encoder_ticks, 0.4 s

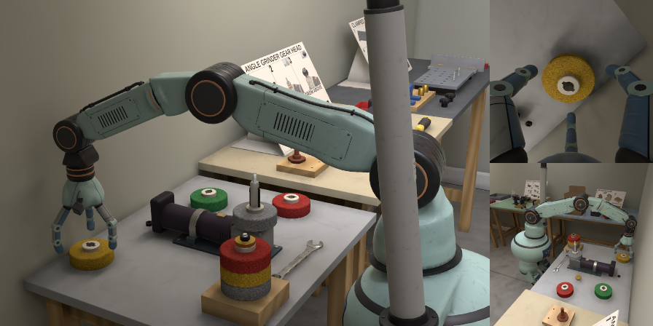R joints -8 59 48 -1 64 3, 655 102 57, 1 1 -100, 99 11 1, 115, tips 0 -65 147, 57 33 147, -57 33 147. Torso joints 267. Base. Camera -313 1078 747, 46 -81 -36, -87 -49 -2
1952,2719,2595,2036,2781,2078,115,0,-65,147,57,33,147,-57,33,147,267,0,0,2048

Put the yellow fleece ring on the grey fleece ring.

1954,2719,2614,2037,2762,2075,108,0,-62,147,50,29,147,-51,29,147,267,0,0,2048
